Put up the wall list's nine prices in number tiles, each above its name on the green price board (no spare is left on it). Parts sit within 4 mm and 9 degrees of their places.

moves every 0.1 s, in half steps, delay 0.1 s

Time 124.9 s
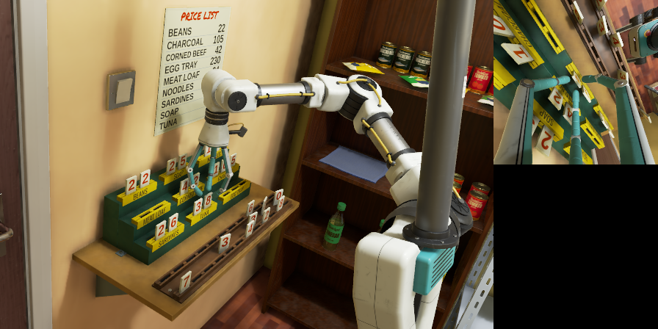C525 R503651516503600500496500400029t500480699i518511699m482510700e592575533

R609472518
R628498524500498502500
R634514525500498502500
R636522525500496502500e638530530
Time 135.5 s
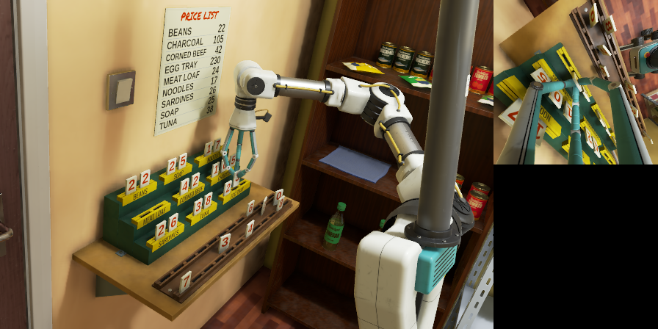C525 R520652548504600497499497400001t500495699i509505699m495502699e609580540

hold
R502500498500496502500
R502504500498494502500
R502512500
R502516498
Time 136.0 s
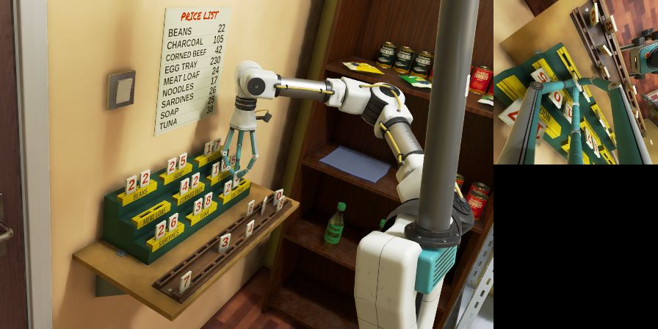C525 R520652548504600497501497400001t500495699i509505699m496502699e610581540

R500518498500498500500
R500518496
Rm518495493
hold
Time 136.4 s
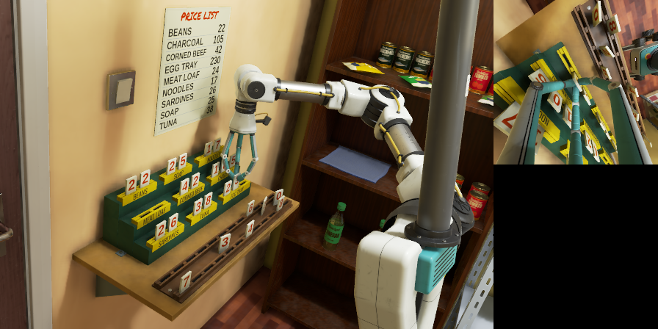C525 R520655548504600496502496400001t500495699i509505699m496502699e610582541

hold
hold
R502500498t500509497i486490494m513496495
Rt500503499i495497498m505499498
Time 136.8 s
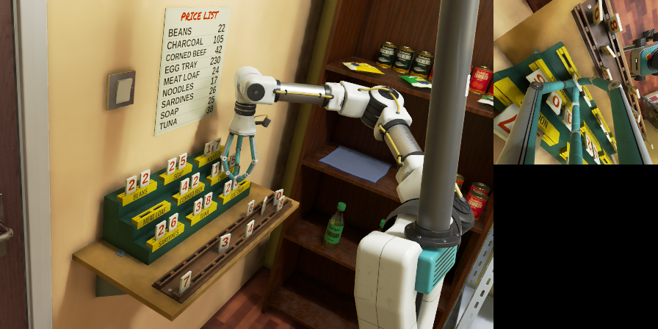C525 R520656548504600496502496400001t500495699i509505699m496503699e610583541

R502502498t500499500i501500500m499500500
Rt500499500i501501500m499501500
Rt500498500i501500500m499501500
R500494496t500498500i501501500m498501500
